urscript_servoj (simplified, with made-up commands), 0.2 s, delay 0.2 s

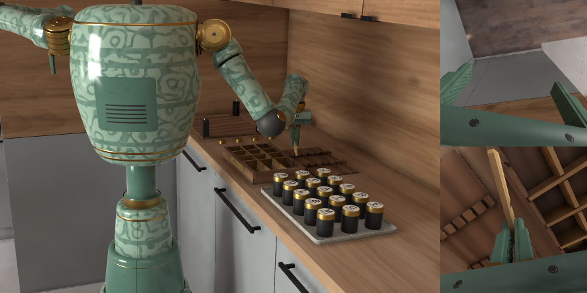R joints -19 32 34 112 88 -135 34, 233 -519 93, 1 -3 -100, -1 100 -3, 5. L joints 114 65 -115 103 130 -102 68, 425 369 303, 0 0 -100, 0 100 0, 110. Torso joints 524. Base. Camera -1687 -367 674, 95 6 -30, 7 -100 1
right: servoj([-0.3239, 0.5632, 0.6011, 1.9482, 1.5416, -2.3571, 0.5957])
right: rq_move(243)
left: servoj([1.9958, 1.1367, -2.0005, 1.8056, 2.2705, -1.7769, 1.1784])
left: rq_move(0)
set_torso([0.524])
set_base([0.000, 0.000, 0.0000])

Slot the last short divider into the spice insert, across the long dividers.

right: servoj([-0.4454, 0.4536, 0.6411, 2.1100, 1.5070, -2.3571, 1.0693])
right: rq_move(255)
